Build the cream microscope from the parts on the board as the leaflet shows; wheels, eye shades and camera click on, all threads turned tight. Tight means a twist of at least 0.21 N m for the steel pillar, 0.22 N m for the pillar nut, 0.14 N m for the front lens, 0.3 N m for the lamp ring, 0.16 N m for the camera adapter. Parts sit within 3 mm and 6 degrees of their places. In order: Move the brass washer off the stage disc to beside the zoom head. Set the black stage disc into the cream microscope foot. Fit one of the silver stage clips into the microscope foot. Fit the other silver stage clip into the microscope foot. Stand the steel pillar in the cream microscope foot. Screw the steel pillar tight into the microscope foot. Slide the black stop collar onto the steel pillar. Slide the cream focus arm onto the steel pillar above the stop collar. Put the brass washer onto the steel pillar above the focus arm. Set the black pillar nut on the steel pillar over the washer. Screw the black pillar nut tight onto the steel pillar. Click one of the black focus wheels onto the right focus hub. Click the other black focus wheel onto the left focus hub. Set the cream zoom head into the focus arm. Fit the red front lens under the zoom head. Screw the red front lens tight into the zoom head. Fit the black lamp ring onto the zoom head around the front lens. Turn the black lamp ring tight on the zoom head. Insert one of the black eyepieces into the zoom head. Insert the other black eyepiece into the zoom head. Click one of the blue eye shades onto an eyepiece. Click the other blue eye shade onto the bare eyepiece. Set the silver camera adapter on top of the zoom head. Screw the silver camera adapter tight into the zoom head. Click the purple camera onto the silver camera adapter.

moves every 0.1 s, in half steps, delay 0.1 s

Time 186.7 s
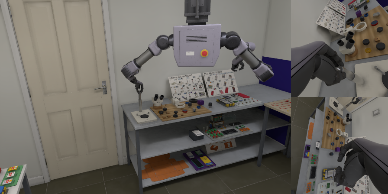C519 R693609702532591527408523533004t515533608i522560609m505544574r489540566l473538559e700595612 L476660742500600500423500437015t515469624i522441625m505438625r488458556l472461551e463588653

L496500497500542502500
L496500497500540502500
L496500497498540500500
L496500499498540500500
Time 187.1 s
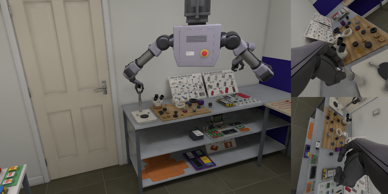C519 R693609702532591527408523533004t515533608i522560609m505544574r489540566l473538559e700595612 L476660742500600501407500463015t515469624i522441625m505438625r488458556l472461551e468591661

L496500499498540502500
L496500499498542502500
L496500499500540502500t503463482m500521489r500499500l500499499
L496498497500530502500
